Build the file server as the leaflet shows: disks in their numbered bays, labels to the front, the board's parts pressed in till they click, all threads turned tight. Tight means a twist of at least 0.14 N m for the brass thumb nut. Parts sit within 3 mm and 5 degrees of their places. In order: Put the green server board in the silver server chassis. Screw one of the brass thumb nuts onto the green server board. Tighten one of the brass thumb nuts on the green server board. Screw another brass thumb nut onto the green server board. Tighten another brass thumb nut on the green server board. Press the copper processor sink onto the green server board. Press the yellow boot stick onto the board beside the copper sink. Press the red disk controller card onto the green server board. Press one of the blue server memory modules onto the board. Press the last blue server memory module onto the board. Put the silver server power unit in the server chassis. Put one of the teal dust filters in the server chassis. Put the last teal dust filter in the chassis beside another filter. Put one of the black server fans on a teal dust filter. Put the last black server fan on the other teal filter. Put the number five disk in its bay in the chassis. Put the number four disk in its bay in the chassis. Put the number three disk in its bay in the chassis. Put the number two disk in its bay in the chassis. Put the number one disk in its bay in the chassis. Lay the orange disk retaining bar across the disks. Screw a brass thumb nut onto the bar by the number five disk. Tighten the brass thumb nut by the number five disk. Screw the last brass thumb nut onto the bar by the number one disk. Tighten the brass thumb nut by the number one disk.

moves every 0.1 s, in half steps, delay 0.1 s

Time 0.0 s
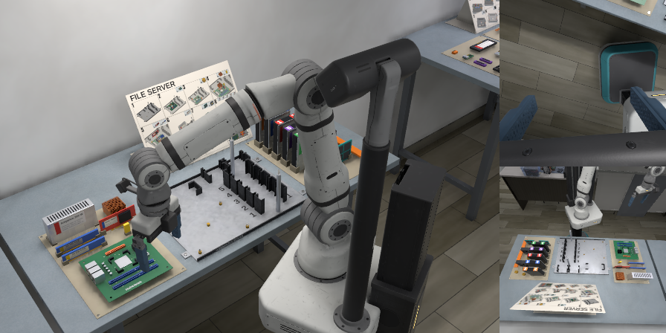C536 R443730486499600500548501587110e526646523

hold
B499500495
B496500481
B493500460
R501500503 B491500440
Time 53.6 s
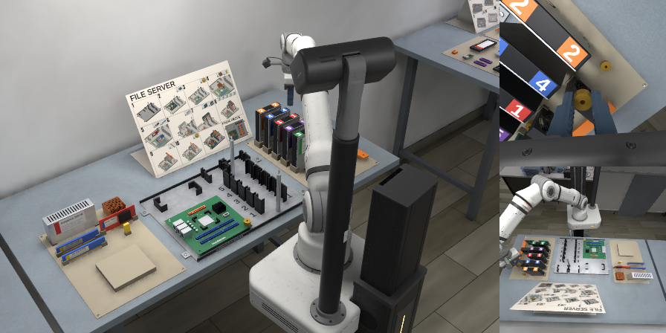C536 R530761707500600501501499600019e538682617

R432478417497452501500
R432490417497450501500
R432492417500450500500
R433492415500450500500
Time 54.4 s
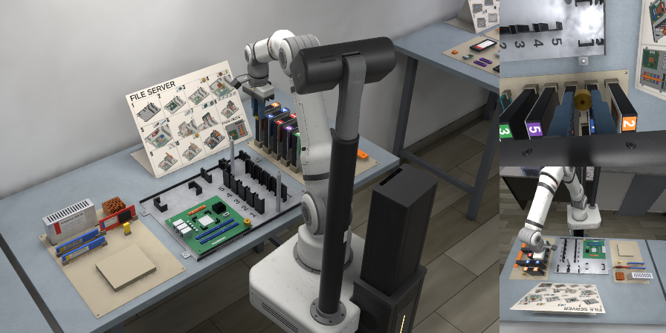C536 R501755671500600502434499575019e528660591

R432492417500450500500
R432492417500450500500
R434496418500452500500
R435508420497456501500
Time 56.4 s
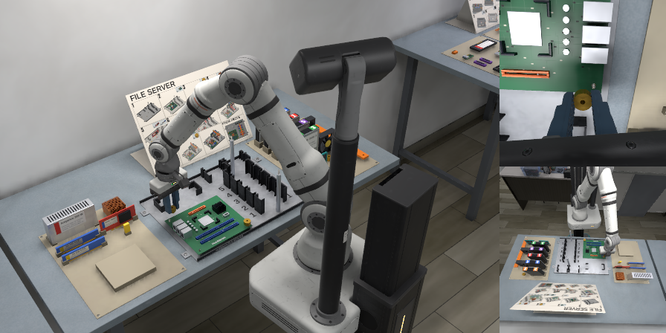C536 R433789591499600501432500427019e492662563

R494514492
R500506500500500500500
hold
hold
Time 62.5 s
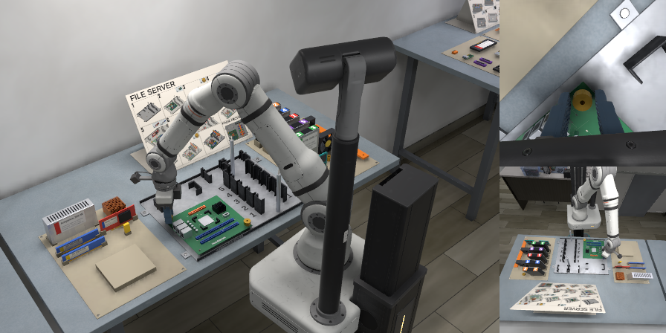C536 R431795589499600500489499599028e487666564

R500500500500390500500
R500500500500388500500
R500500500500388500500
R500498500500390500500
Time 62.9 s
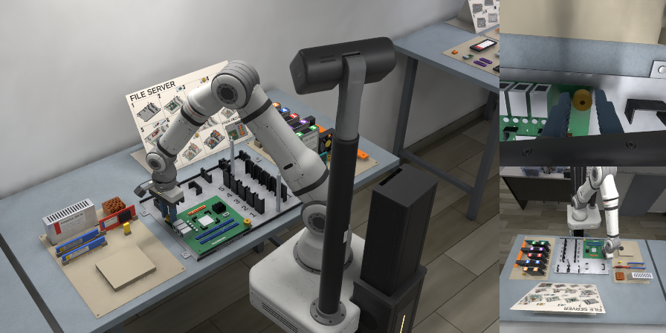C536 R431795589499600500420499560028e487666564

R500498500500390500500
R500500500500390500500
R500500500500390500500
R500500500500390500500
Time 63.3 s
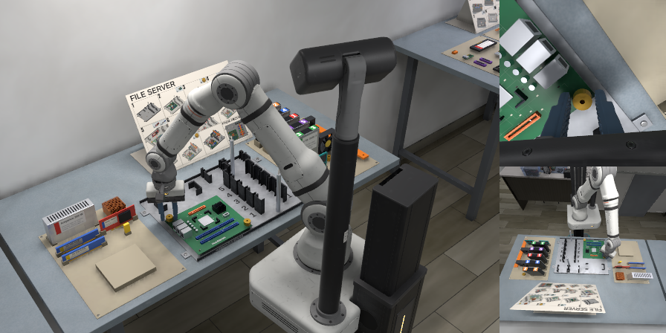C536 R431795590500600500402500482028e487666564

R501498498500404500489
R501500498500480500500
R502500501500564500500
R502500501500604500500
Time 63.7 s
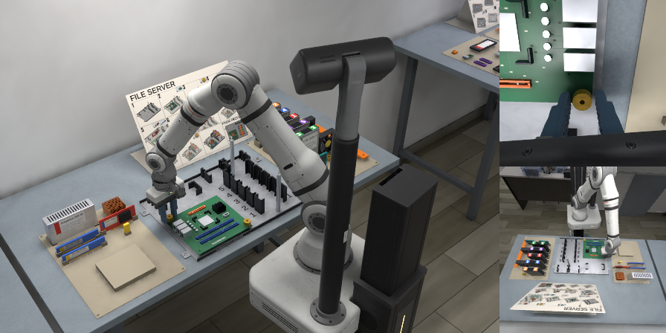C536 R431795589500600501425500434028e487666564

R500500500500610500500
R500500500500610500500
R500500500500610500500
R500500500500610500500
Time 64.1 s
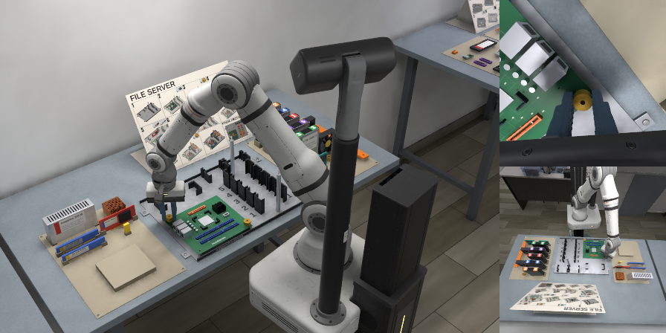C536 R431795589500600500400500506021e487666564

R500500500500610500500
R500500500500610500500
R500500500500610500500
R500500500500610500500
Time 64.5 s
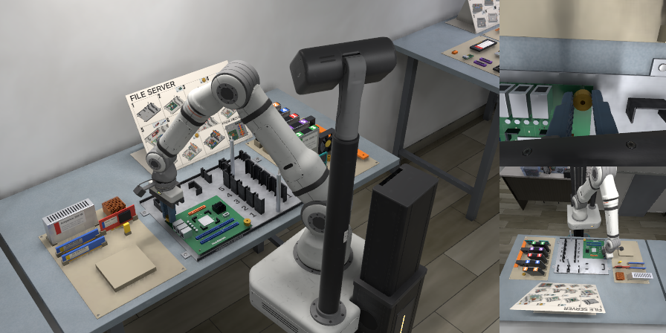C536 R431795589499600500436500577021e487666564

R500498500500612500500
R500498500500612500500
R500498500500610500500
R500498500501610498500
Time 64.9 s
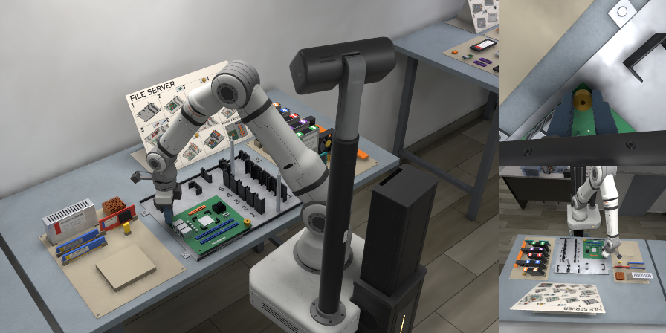C536 R431795589499600500513500599021e487666564

R500498500501610498500
R500498500500610500500
R500498500500610500500
R500498500500610500500
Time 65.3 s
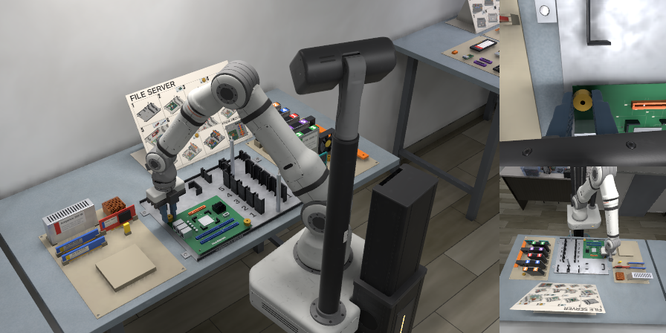C536 R431795589500600500581500558021e487666564

R500498500502610501500
R500498500502610501500
R500498500500610500500
R500498500500610500500
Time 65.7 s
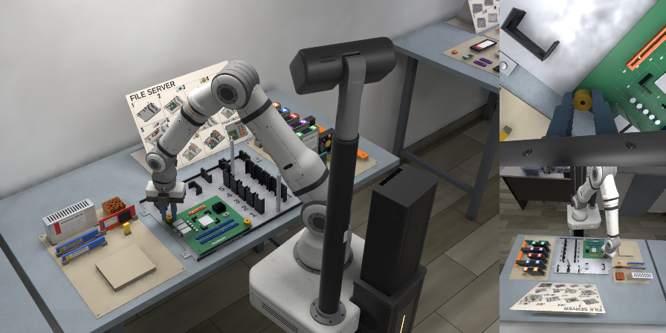C536 R431795589500600501598501481021e487666564

R500498500500612500500
R500498500500612500500
R500498500500610500500
R500498500500610500500
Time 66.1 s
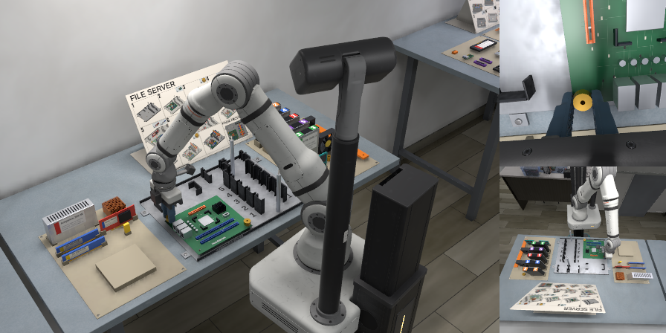C536 R431795589500600500553501415021e487666564

R500498500500602500500
R500498500500564500500
R500498500500524500500
hold
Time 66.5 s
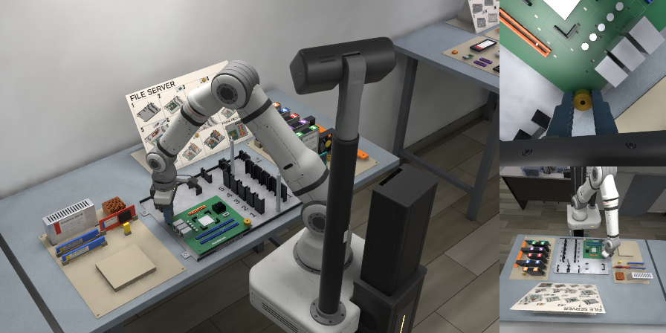C536 R431795589500600500488500401021e487666564

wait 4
R500496500
hold
hold
R500496500500456500510
R500496500500410500507
